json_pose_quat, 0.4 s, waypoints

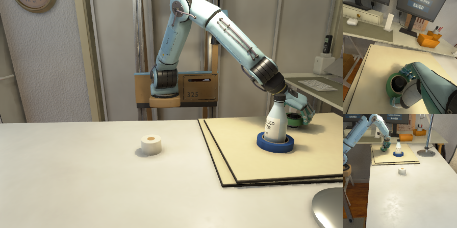R 608 448 58, -30 15 -94, 37 93 3, 69, tips 14 6 124, 21 91 125, 4 90 125, -12 86 121, -27 88 109. Camera 1497 8 401, -94 -3 -34, -2 100 -3
{"arm": {"position": [0.608, 0.448, 0.058], "rotation": [0.166, -0.186, -0.967, -0.048], "gripper": 0.069, "thumb": [0.014, 0.006, 0.124], "index": [0.021, 0.091, 0.125], "middle": [0.004, 0.090, 0.125], "ring": [-0.012, 0.086, 0.121], "little": [-0.027, 0.088, 0.109]}}

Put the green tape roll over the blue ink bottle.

{"arm": {"position": [0.607, 0.449, 0.038], "rotation": [0.166, -0.185, -0.967, -0.049], "gripper": 0.054, "thumb": [0.014, 0.021, 0.124], "index": [0.021, 0.085, 0.126], "middle": [0.004, 0.084, 0.125]}}
